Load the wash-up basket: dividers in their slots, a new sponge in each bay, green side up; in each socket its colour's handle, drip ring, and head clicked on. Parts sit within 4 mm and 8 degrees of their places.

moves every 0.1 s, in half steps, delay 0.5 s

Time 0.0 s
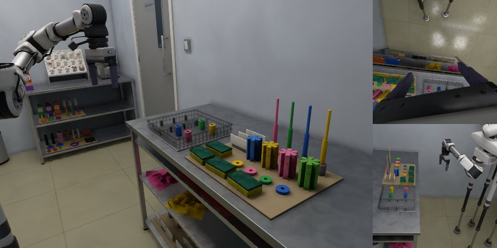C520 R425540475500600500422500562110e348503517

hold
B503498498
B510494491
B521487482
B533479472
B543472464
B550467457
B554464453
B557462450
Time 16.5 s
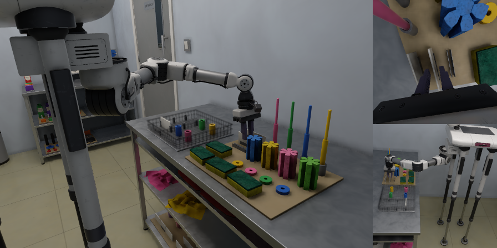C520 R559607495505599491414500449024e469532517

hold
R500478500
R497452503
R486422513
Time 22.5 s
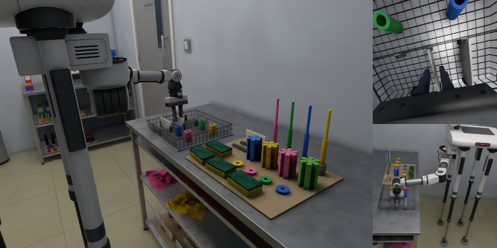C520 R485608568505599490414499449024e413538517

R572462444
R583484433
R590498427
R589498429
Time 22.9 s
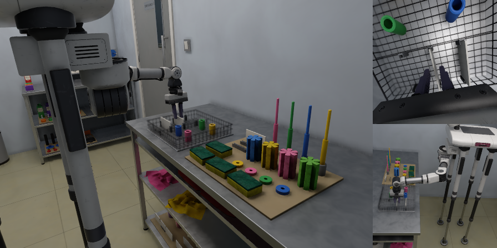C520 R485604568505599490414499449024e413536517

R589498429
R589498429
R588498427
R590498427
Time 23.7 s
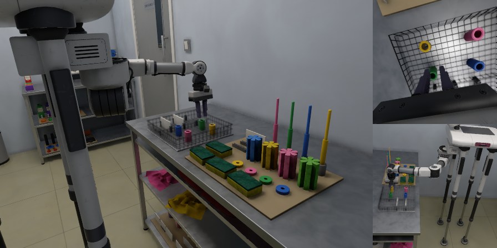C520 R517596542504599491414499449024e428530520

R587498429
R589498429501502498500
R589498429
R587500429
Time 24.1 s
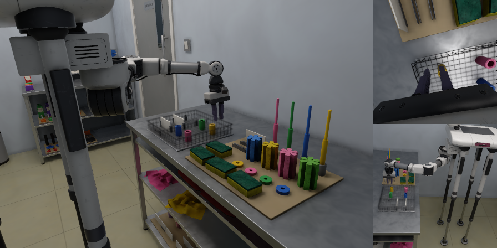C520 R535596528504599491414499449024e442529521

R577502437
R564506447
R542514468
R522522483
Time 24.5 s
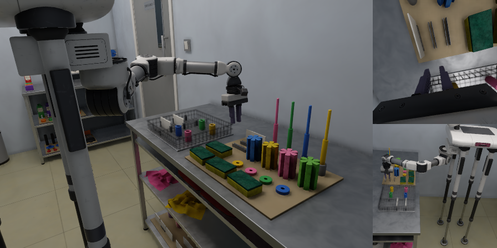C520 R553595514504599491414499449024e458529519

R506518496
hold
hold
hold
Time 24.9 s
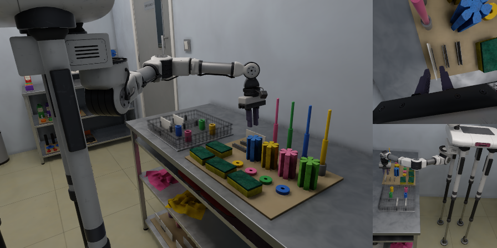C520 R566596503504600491414499449024e474530515

hold
R500520500499500497500
R500540500
R499548502
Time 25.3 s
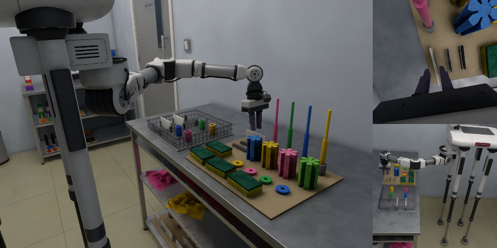C520 R569599501505599491414500449024e477532514

R500538500500500500476
R500524500
R500512500
hold
hold
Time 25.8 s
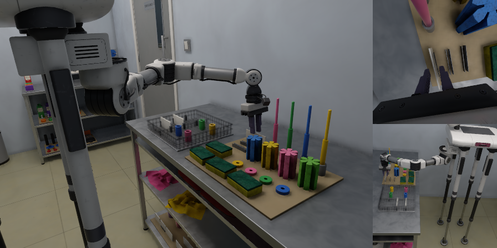C520 R569604501506599491414500449024e476534514

hold
hold
hold
R500478500
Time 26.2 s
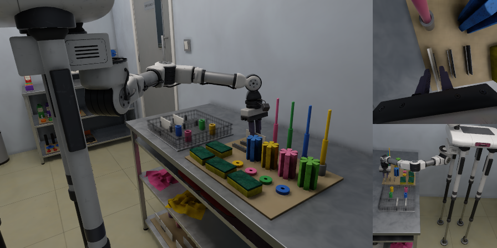C520 R569608501506599491414500449023e476536514

R497452501
R488422512
R475412528
R452430556
R433460576497500501500
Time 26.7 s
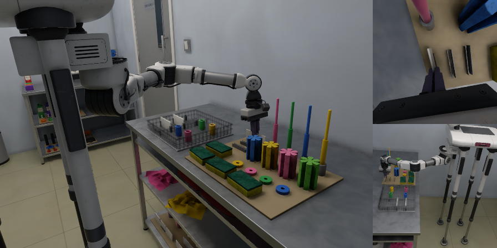C520 R569608501506599491414500449003e476537514

R423486589496498500500
R422494591
R419498592498500499500
R419498592
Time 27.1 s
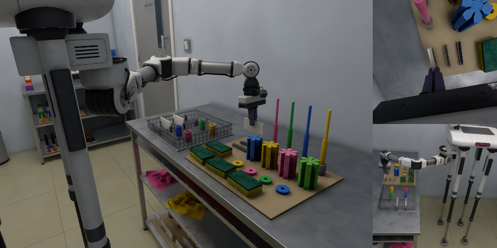C520 R566593505506599491414501449003e473530515

R419500592498500499500
R422500591
R422500591498500499500
R422498591498500499500
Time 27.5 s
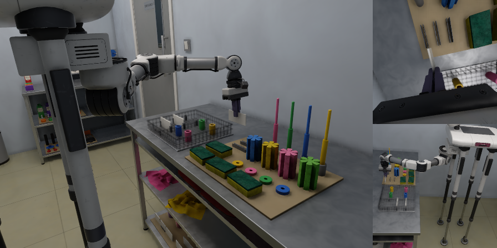C520 R551590522506599489414500449003e459528519

R419498592
R419498592498500499500
R421498592
R423498589
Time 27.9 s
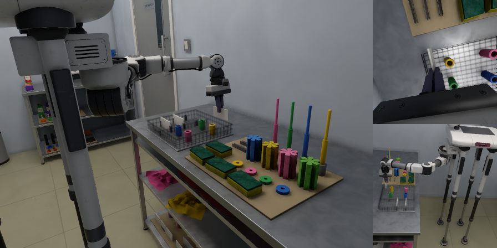C520 R535590540507599487414500449003e445529521

R430500581500500500500
R440500568
R457504549
R471510533500500500500
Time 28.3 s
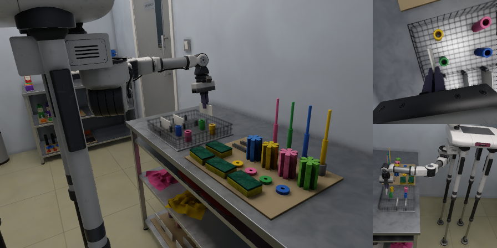C520 R521589556508599486414500449003e437531521

R482518521
R487522514
R494526508
R496524505
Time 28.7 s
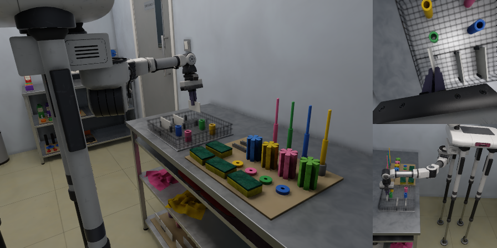C520 R505589573509598485414500449003e434532521

R499516502
hold
hold
hold
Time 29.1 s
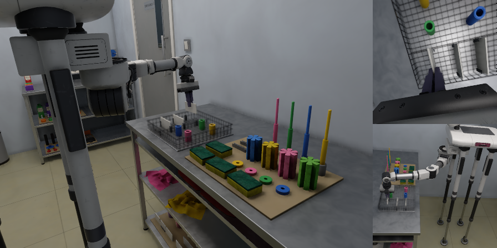C520 R502593577509598485414499449003e434534521

hold
R499510502
R499520502499500502500
R499524502
R499520502
R497518501502500501500
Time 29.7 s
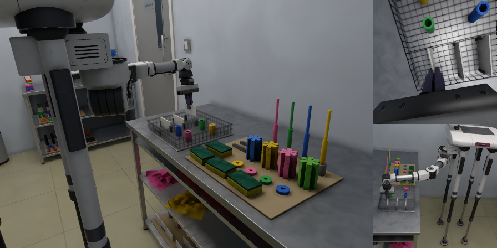C520 R501595578509598485414500449003e434535521

R497518501504500502500
R500516500506500502500
R503514499506500502500
R501510498
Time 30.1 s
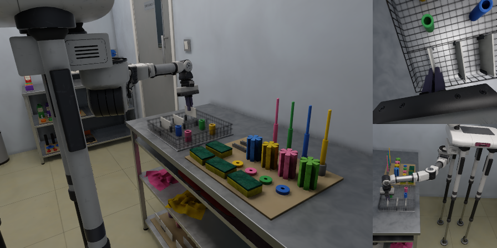C520 R501598578508598484414499449003e435537521

hold
hold
hold
R500508500503500503500
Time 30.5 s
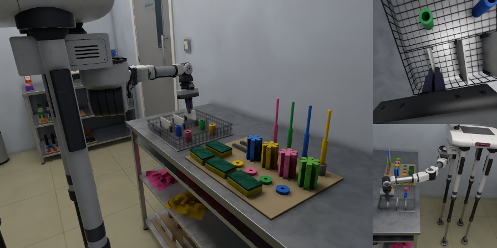C520 R501602578507599486414499449003e435538521

R501520498505500504500
R503524499
R500522500502500501521
R500512500
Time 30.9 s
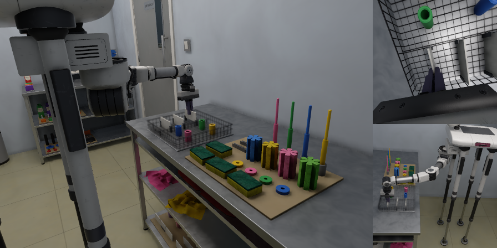C520 R501603578506599488414499449003e434538521

R500506500
hold
hold
hold
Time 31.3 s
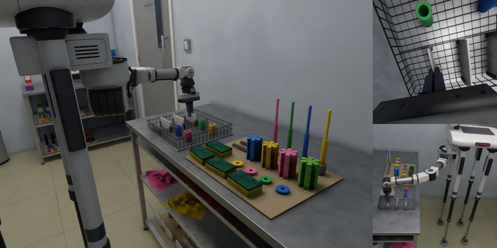C520 R501607578504599490414499449003e434539521

hold
hold
R501478498
R501456494500498500500
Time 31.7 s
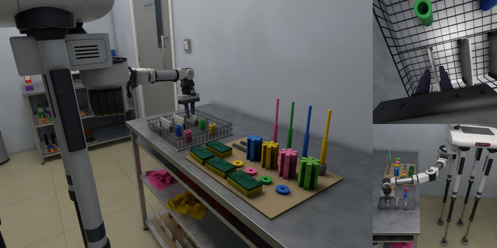C520 R501608578504599490414499449023e434540521

R504442480500492500500
R509450463499484502540
R515470444499472502540
R519490430499464502540
R520502422501460503540
R522502418501458503540
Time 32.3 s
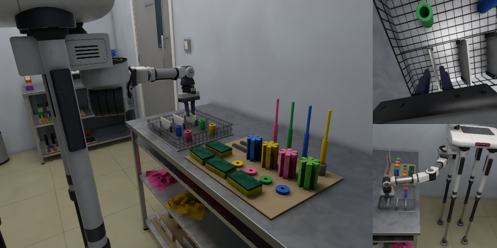C520 R502606578504599490414499449024e434538521

R523502416499458502540
R523502416499458502536
R523502416498458504500
R524504414500458504500
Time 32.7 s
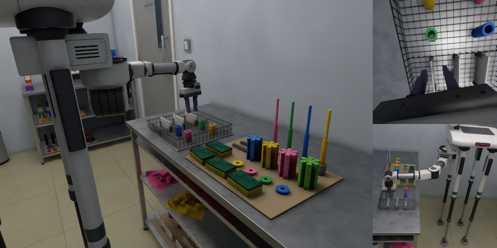C520 R504597568505600491424498435045e428533520

R524504414501458503500
R524502414501458503500
R523500416499458502500
R523502416499458502500
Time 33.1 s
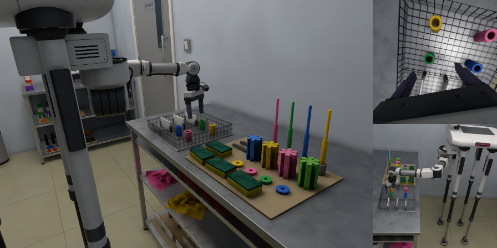C520 R509598551505600494446498416103e423530519

R524502414499458502500
R524502414499458502500
R523502416501458503500
R523502416501458503500
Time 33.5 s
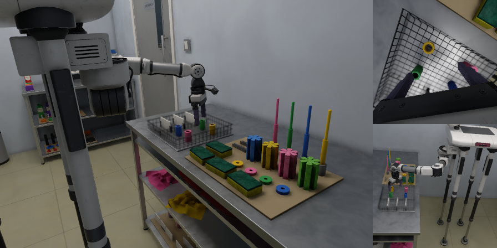C520 R513598534504600497472498404110e423526519

R522502414498458504500
R522502414498458504500
R524502414501458503500
R522502418501460503500
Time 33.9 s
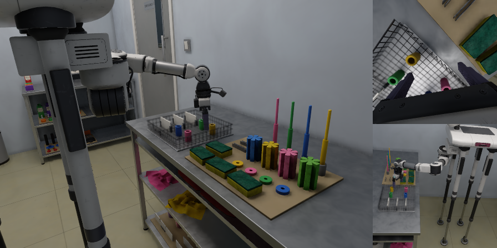C520 R518598517503600498501498400110e427522519

R518504432499464502500
R513506449499470502500
R510516467500482500500
R504524480
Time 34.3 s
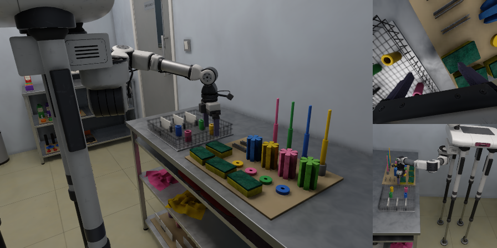C520 R522599500501600499529499404110e435519519

R502520490
hold
hold
hold
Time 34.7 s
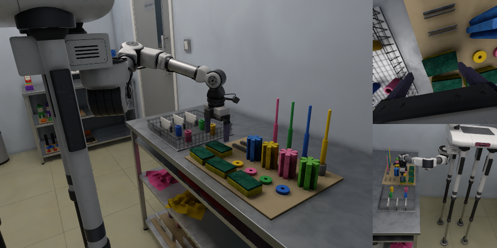C520 R526600486500600500552500415110e445516518

hold
R502516501499500502500
R503530499
R503534499
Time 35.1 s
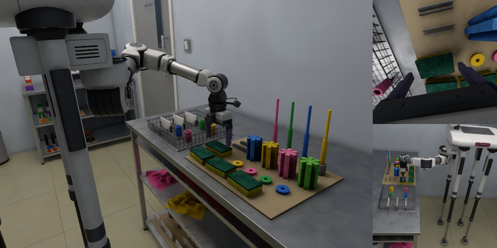C520 R527603483500600500555500416110e448518519

R501528498500500500470
R500518500
hold
R500502500
hold
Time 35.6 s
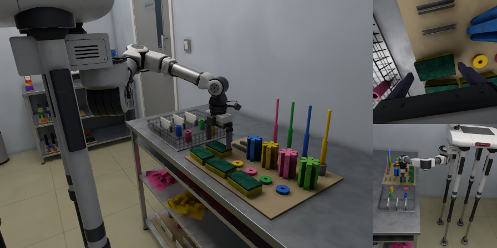C520 R527607483499600500555500416110e449519519

hold
hold
hold
hold
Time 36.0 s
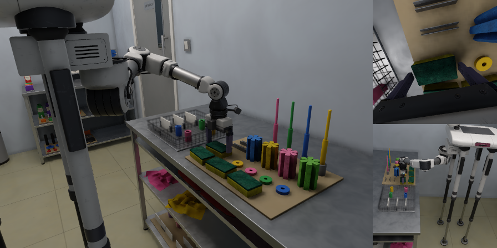C520 R527610483499600500555500416105e450521519

hold
R500500500500498500530
hold
hold
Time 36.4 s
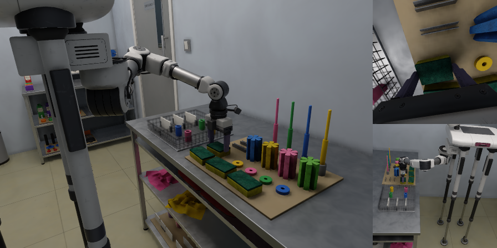C520 R527610483499600500555500416082e450521519

hold
hold
hold
hold
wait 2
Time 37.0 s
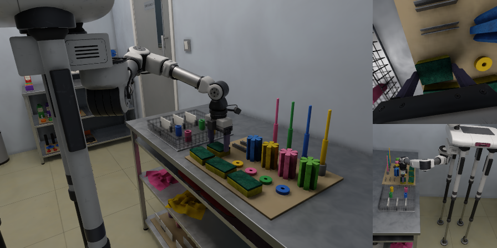C520 R527610483499600500555500417086e450521519

hold
hold
R498498499500502500470
R498500499
R498502499
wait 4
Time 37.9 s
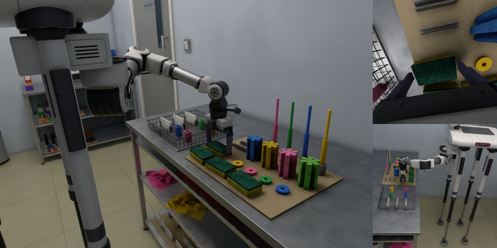C520 R527610483499600500555500417110e450521519

hold
hold
R500482500
R500458500
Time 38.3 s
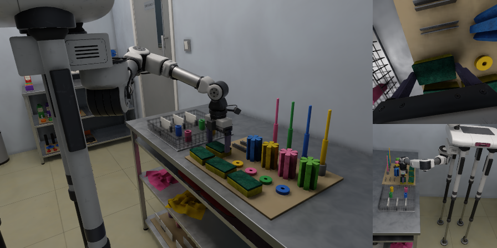C520 R527610483499600500555500416091e450521519

R499426508
R497414523
R491428557
R485456587
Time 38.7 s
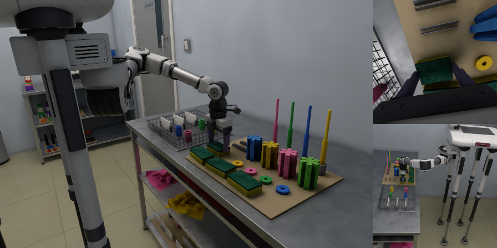C520 R527610483499600500555500416081e450521519

R483482606
R482494612500502500500
R481500611
R480500613500502500500
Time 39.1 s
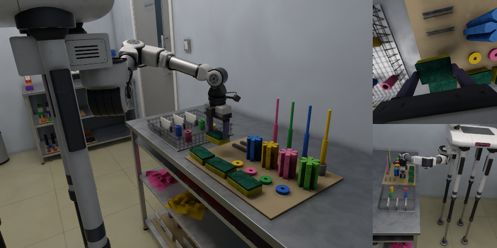C520 R526595486500600500555500416081e446515518

R481500611
R481500611502502501500
R481500611
R480500613
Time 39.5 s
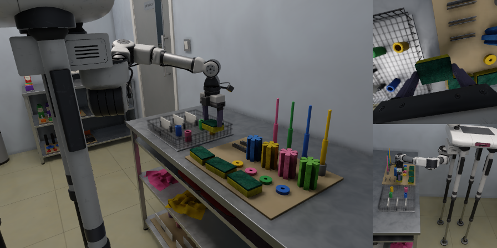C520 R523592507500600500554500416081e436514518

R482500614500502500500
R482500612
R483500610
R483498610
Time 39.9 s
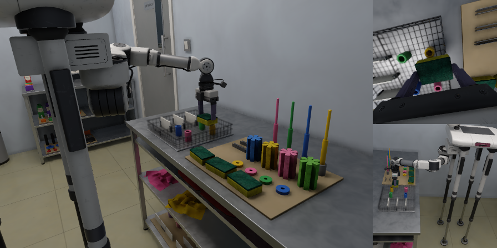C520 R519592526499600499553500415081e431517518

R481498611503502499500
R481500610
R483502600
R489506582
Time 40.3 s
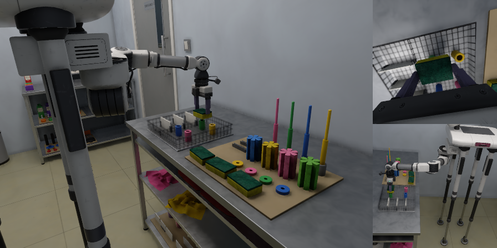C520 R515592552499600499552499415081e432521519

R492514553
R497520527
R501516509
R501506503
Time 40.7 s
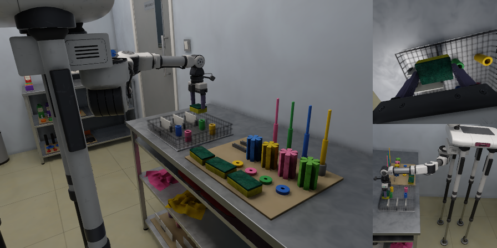C520 R511592574499600499551499414081e438525520

hold
R500500500
hold
hold
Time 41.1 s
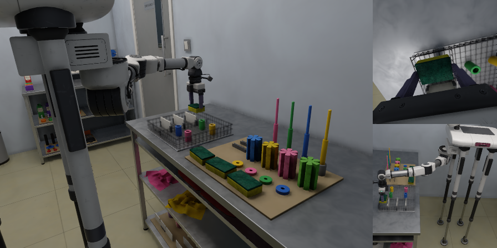C520 R510595583499600499551499414081e445529521

R500518500500502500500
R500536500
R498554499
R500558500
R500550500
R500538500499500502521
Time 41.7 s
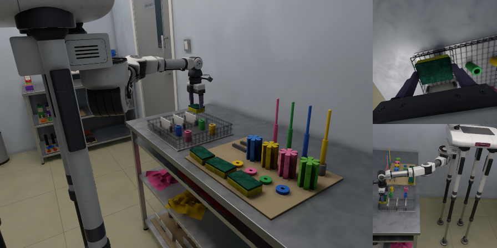C520 R510595583499600500551500414081e445530521

R500520500
R500510500500500500500
hold
hold
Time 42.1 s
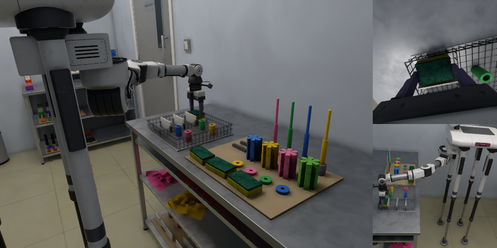C520 R510606583499600499551500414081e445534521

hold
hold
hold
R500478500
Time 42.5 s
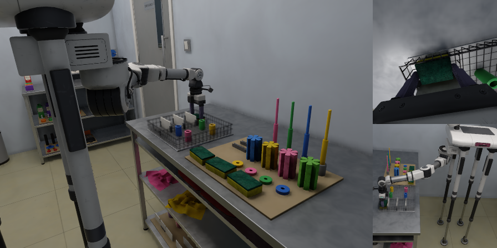C520 R510610583499600499551500414085e446537521

R501456494
R501438468
R499442436500502500508
R498458408
R499480391
R500494383
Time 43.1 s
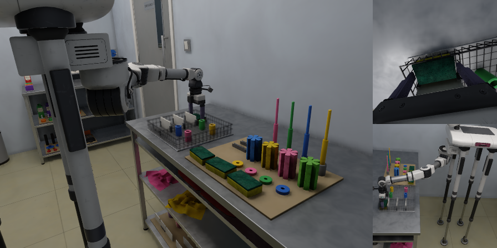C520 R510609583499600499551500414102e446536521

R498496382498502499500
R499496380
R499496380498504499500
R501500381
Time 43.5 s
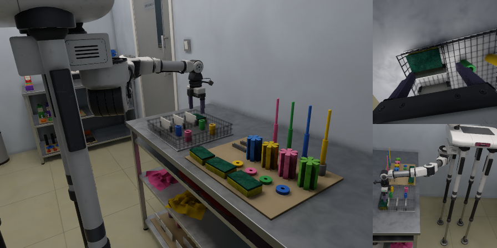C520 R510597573499600500550500413107e437528521

R500500383
R501502381499502502500
R499504380
R499506380498502499500e499492497
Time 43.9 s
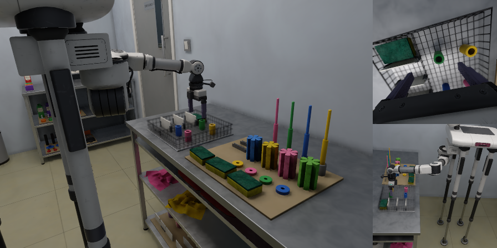C520 R509596550499600500549500413110e426522518

R500506383498502499500e504496500
R500508383
R500510383
R500510383498502499500
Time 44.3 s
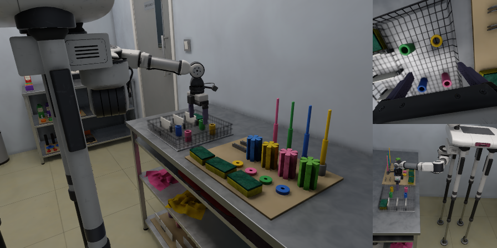C520 R509596526499600500548501412110e422517517

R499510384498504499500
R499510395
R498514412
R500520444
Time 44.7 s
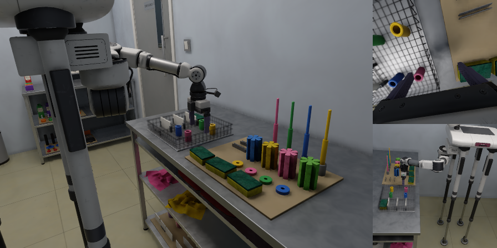C520 R509597502499600501546501411110e423515516

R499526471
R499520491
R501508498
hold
